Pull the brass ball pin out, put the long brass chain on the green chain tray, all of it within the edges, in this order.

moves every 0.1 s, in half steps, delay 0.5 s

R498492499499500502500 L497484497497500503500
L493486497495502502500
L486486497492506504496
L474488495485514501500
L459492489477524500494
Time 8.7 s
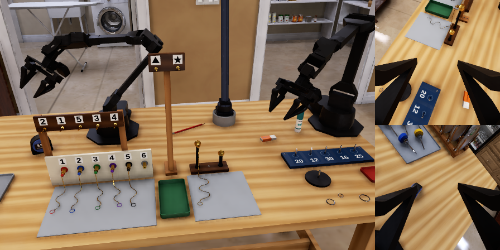C529 R356610500447572455418469548066 L570616470441574467453502588066

L442494485469534497500
L426496481461544496495
L415498477453552493500
L403500474449558494495
L399502473445560492500
L397502472445560492494
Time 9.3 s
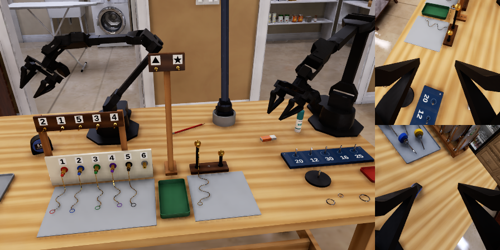C529 R356610500447572455418469548066 L566618469439572467465513593057

L398502477445562492500
L397504479448562491495
L397504479448564491500
L399504479448564491495
L403502481448562491500
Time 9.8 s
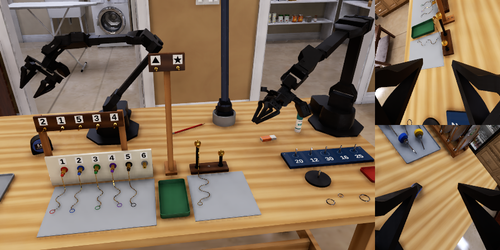C529 R356610500447572455418469548066 L549622464432567470508547588041

L406498482452558493500
L416494484457552495500
L428494486462544494497
L445490488469534497500
L459488491477524498500
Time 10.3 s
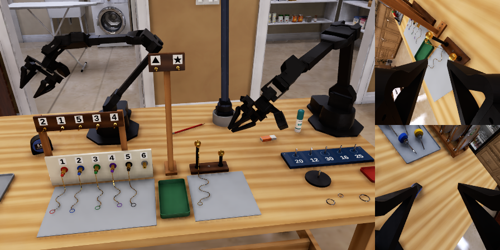C529 R356610500447572455418469548066 L530627460427565478548572551031

L472482494485516501500
hold
L490478498
hold
hold
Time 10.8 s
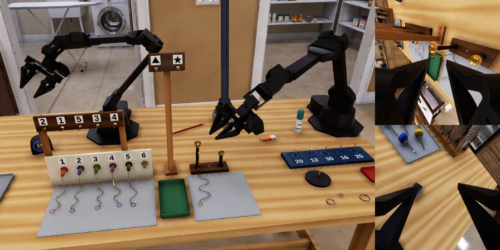C529 R356610500447572455418469548066 L517629457425565485563576516028

L490480498
L489482496497502503497
L481486493
L472492490499500504497
L460500487
L452504486
L450506486496502505500
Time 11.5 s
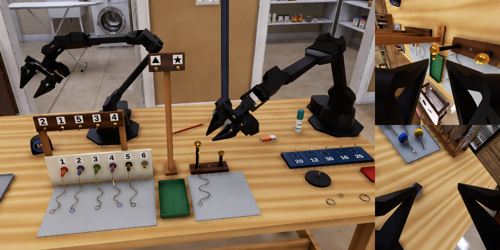C529 R356610500447572455418469548066 L516630457425565486564576512028

L452504484496502505497
L463498486
L471490487
L479484492
hold
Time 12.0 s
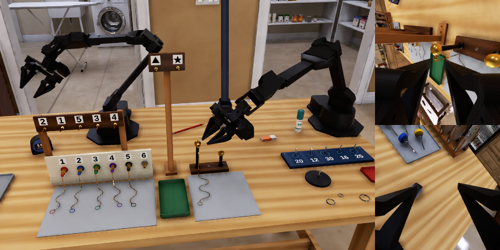C529 R356610500447572455418469548066 L510634454425565486564576513023

hold
hold
hold
hold
hold
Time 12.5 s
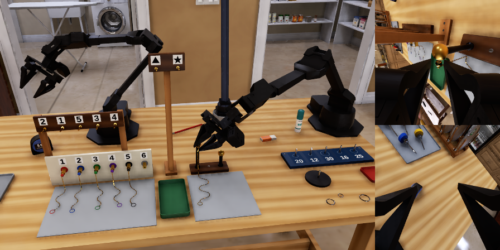C529 R356610500447572455418469548066 L505637452425565486564576512020

L494476500497500503480
hold
hold
L492474499
hold
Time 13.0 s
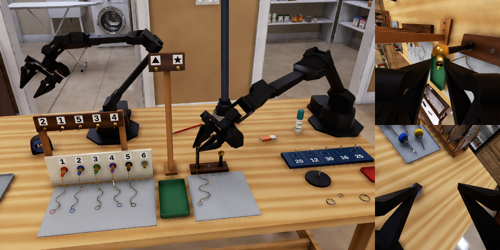C529 R356610500447572455418469548066 L504637452425565486564576512020

hold
L493470495
L501470479497496507500
L513470460497494507500
L522468440495490507500
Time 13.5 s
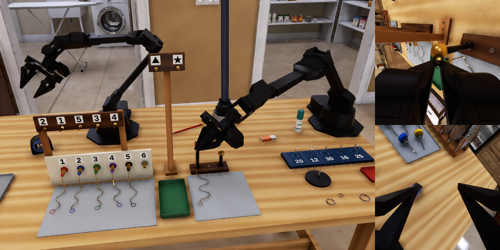C529 R356610500447572455418469548066 L505638452426566486565575512006

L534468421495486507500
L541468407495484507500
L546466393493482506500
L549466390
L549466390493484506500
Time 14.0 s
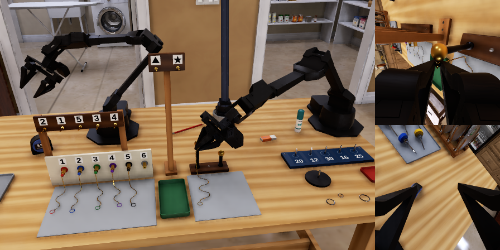C529 R356610500447572455418469548066 L505638452426565486564576512006

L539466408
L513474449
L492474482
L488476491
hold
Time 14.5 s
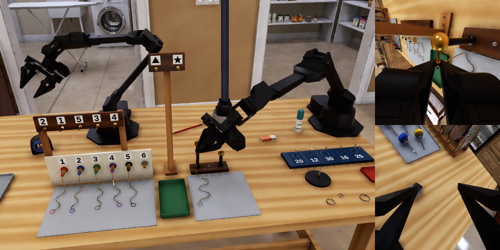C529 R356610500447572455418469548066 L508637444426565483563576514006

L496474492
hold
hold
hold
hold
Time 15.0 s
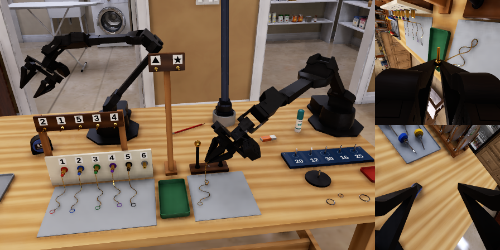C529 R356610500447572455418469548066 L512637434426564480562577516006

hold
L495466492495498507500
L490454488495496509500
L481434482493492512500
L474414478492486516500
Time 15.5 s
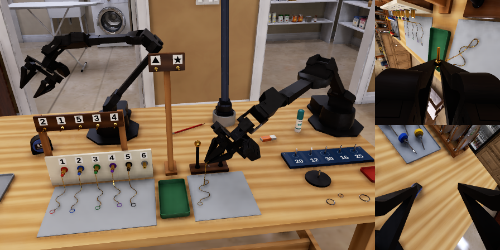C529 R356610500447572455418469548066 L512637434426564480562576516006

L470390476488484521500
L468370477486482525500
L469356475487480529500
L473348475486480531500
L479346477488480532500
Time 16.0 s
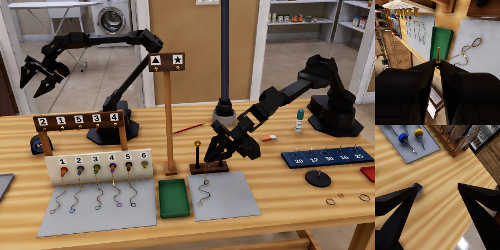C529 R356610500447572455418469548066 L511633432425562478560578517006

L485344482487480534500
L485346488487482536500
L484350496482486538500
L480362503479490539500
L476372512478492541500
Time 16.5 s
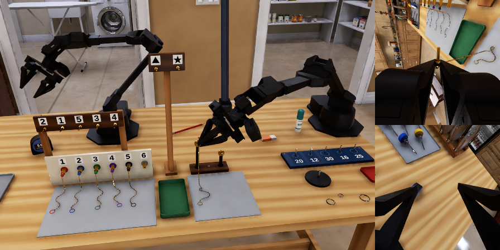C529 R356610500447572455418469548066 L506613427421549464545587521006

L471398521483496541500
L464422529488498538500
L458442538491500535500
L457462542496502533500
L461464541495502530500
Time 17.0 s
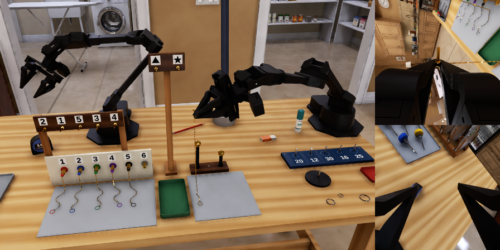C529 R356610500447572455418469548066 L503588425417527452521596518006

L467470537497502526500
L478478526499500521500
L487480519499500515500
hold
L500480504
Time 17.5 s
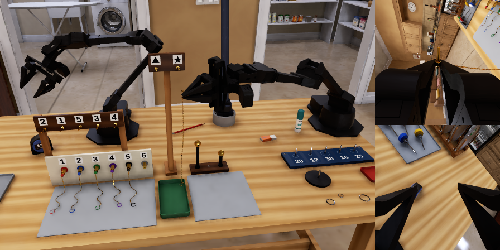C529 R356610500447572455418469548066 L495579430414505450499599512006

hold
hold
hold
hold
hold
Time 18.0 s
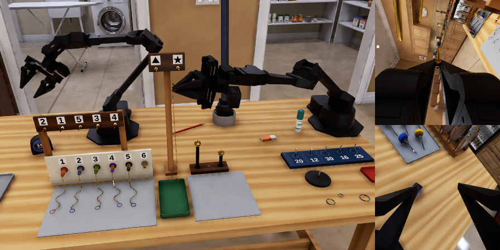C529 R356610500447572455418469548066 L490578434413497450489599513006

hold
hold
L503476503499500504500
L502486501499500502500
L500502500503500499500
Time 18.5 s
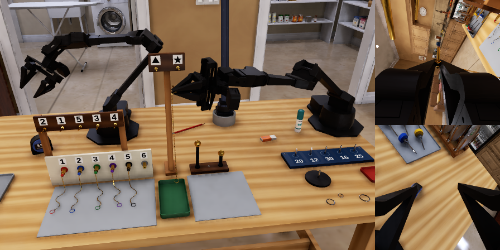C529 R356610500447572455418469548066 L490580434413498450490599513006

L500514496503500497500
L501532492507500494500
L500552489508500490500
L499568485509500486500
L497576484507502486500
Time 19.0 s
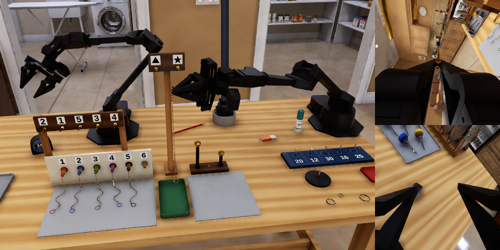C529 R356610500447572455418469548066 L490581434413499450491599514006

L498582482508502484500
L501582481506502483500
L503584480506502483500
L503580480503504486500
L505578481503502486500
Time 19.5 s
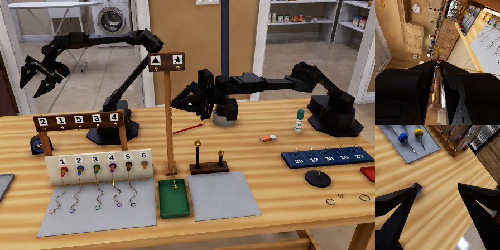C529 R356610500447572455418469548066 L489593432413508451498598520006

L505574481506500489500
L502568484509496493500
L500562487511494498500
L498558493511492498500
L498552499511492498500
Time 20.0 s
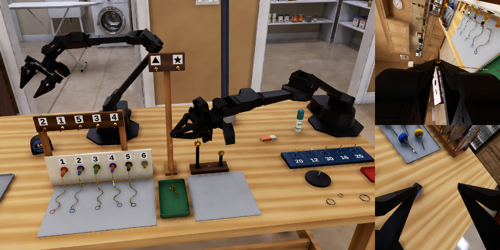C529 R356610500447572455418469548066 L488616429415524454513596525006

L499550504510492495500
L500548511509494493500
L502550511508494490500
L506552513507496488500
L507546509506496489500
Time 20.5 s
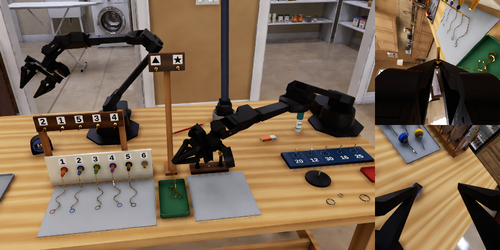C529 R356610500447572455418469548066 L489636426418534454518592536006

L507534505503498491500
L506518502502498494500
L504506501501498496500
hold
L497486501
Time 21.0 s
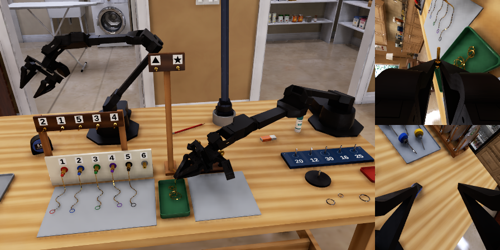C529 R356610500447572455418469548066 L490650428424544453522587545006

hold
hold
hold
hold
L495456496495500507500
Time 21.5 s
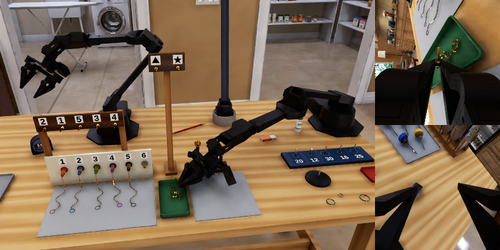C529 R356610500447572455418469548066 L492656428427549453525584548006

hold
hold
hold
hold
hold
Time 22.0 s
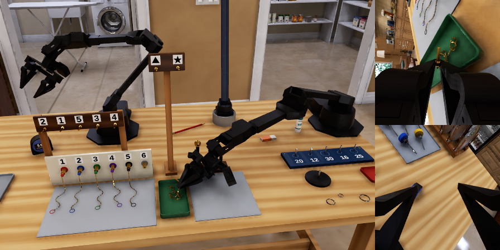C529 R356610500447572455418469548066 L492657428427549453526584548006

L493450495495500507511
hold
hold
hold
hold
hold
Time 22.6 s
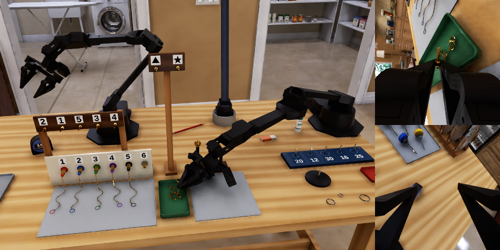C529 R356610500447572455418469548066 L492658428427550453526584548007

L493446495
L491426495495500509500
L492410493492500510500
L496402488491500512500
L500382483491498514504
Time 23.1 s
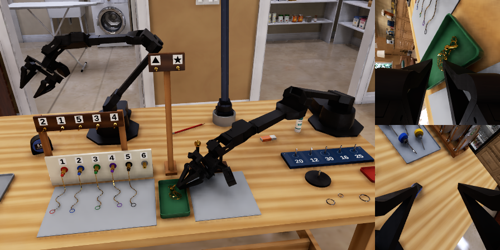C529 R356610500447572455418469548066 L492657428427549453526584548017

L506354477
L519336471491496514508
L534326466491494512500
L549322467492492510512
L562330472496492505500
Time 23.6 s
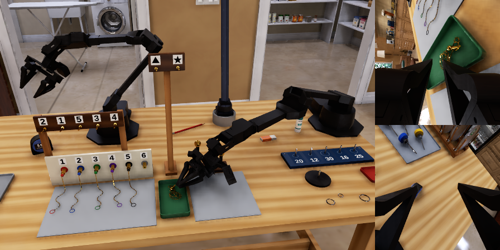C529 R356610500447572455418470548066 L492654428427549453525584547021

L575344481500492500516
L588358494503492497500
L592374506504492495513
L590386516504494495500
L578404520504496495504
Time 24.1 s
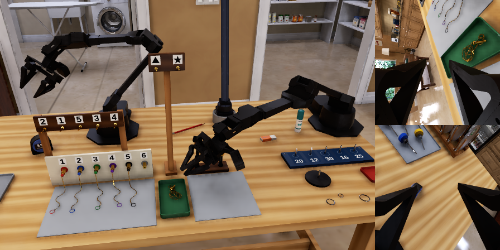C529 R356610500447572455418470548066 L498635423428547450522585547040

L560420518501496498500
L540432513498498499500
L524440509
L513442505496500505500
L507442503
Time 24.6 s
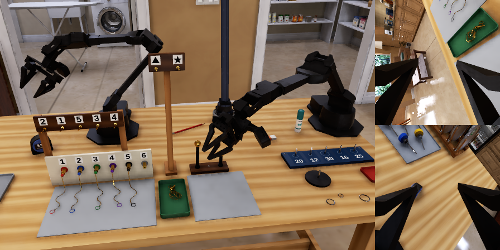C529 R356610500447572455418470548066 L515621424434556450526580554066

hold
hold
hold
hold
hold
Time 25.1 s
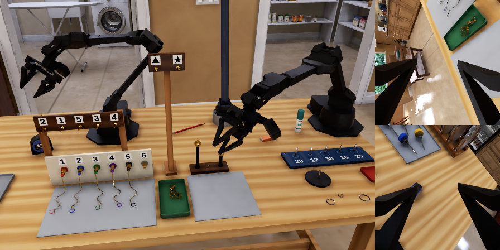C529 R356610500447572455418470548066 L519620425436559450528578556066

hold
hold
hold
hold
hold
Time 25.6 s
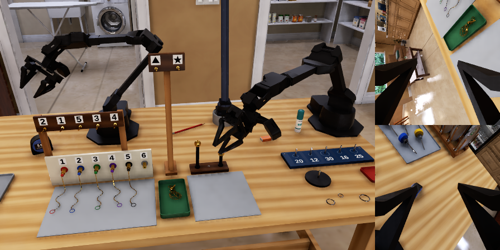C529 R356610500447572455418470548066 L519620425436559451528578556066

hold
hold
hold
hold
hold
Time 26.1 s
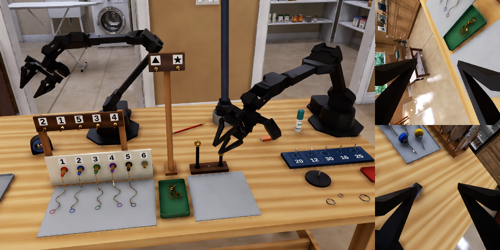C529 R356610500447572455418470548066 L519620425436559451528578556066

done
